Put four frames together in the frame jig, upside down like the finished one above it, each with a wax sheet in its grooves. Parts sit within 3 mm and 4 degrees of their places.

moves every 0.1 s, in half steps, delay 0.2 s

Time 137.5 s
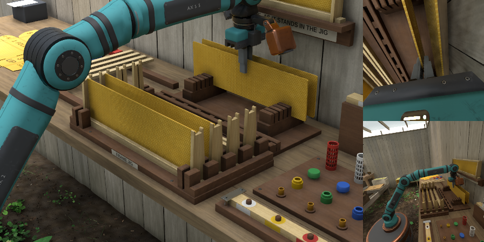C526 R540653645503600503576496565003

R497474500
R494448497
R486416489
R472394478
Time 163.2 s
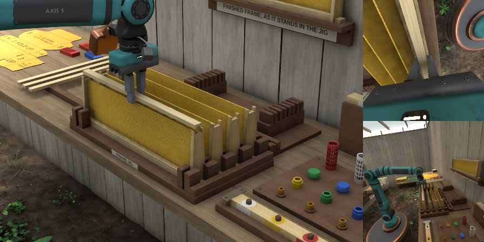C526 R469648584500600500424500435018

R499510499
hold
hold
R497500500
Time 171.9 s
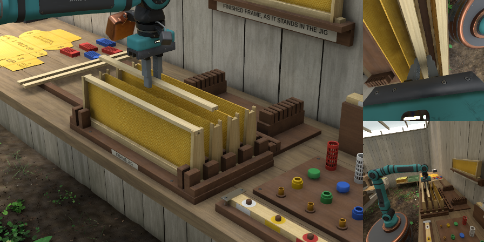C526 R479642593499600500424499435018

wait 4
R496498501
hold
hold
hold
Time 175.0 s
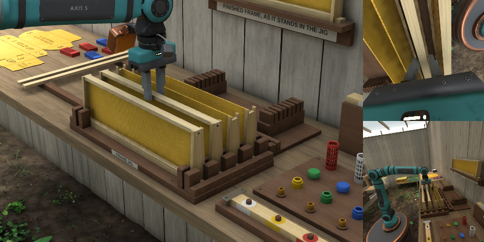C526 R479646593500600500424500435028

R440454620500534500500
R431482635500544500500
R430500639500548500500
R427510639501550501500
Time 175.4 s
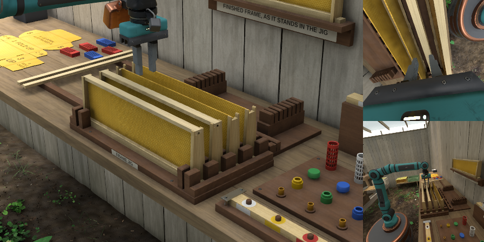C526 R471635609500600499415500447028

R430518639503550500500
R430524639503550500500
R430530639501550499500
R430532639501550501500
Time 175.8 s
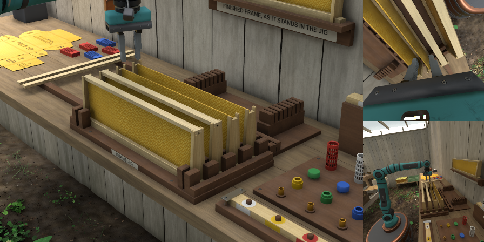C526 R460637632500600499404500473028

R430536636501550501500
R431536635501552501500
R431540635501552499500
R433540636501550499500
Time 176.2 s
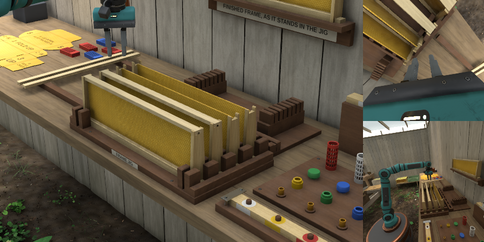C526 R448643656500600499400500502028

R433542636503550500500
R433542633501550501500
R433544633501550501500
R434546632501550501500
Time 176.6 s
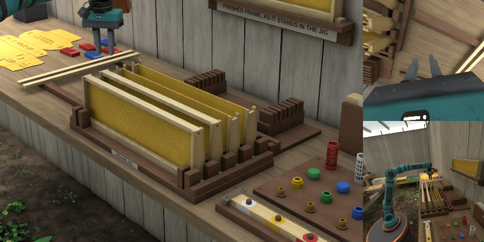C526 R437650679500600499405501532028

R434548632503550500500
R434552629501548499500
R437556626501546499500
R441562616500538500500
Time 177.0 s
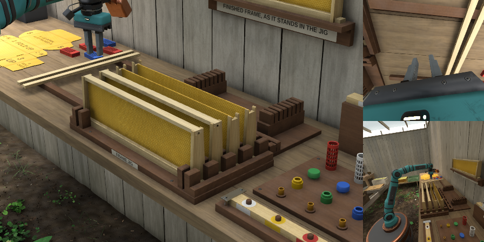C526 R426658701500600500419500559028

R448566603501530501500
R464564574
R476554544501508501500
R490534518
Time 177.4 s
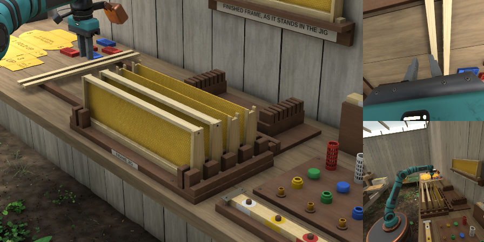C526 R416669721500600499434501575028

hold
hold
hold
hold
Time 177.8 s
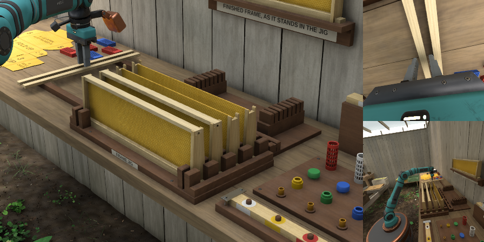C526 R414675725500600500435500576028

hold
hold
R504496496
hold
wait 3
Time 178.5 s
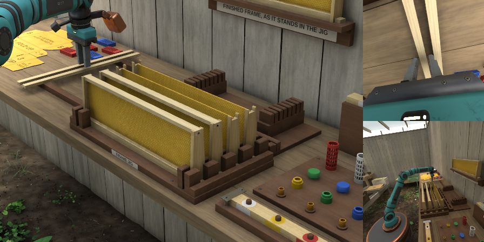C526 R414675725500600500435500576028

R500514497
R500530497
R500538497
R500534497
R500522497
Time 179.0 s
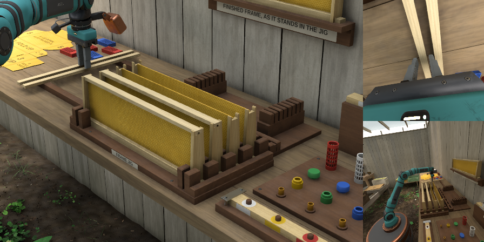C526 R414678725500600500435500576028

R500510497500500500472
hold
hold
hold
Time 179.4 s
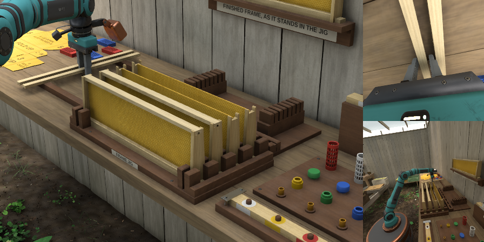C526 R414682725500600500435500576019

R500492497
R500474497
R501446496
R507410487501496499500
R514382474501490499500
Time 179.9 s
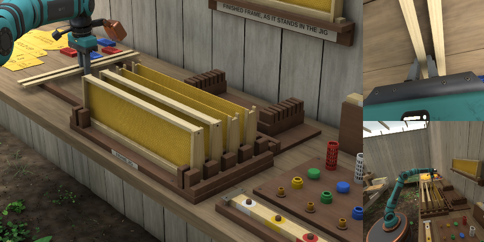C526 R414681725500600500435500576018

R528370452500478500500
R542372429500468500500
R558390405500458500500
R567408389500454500500
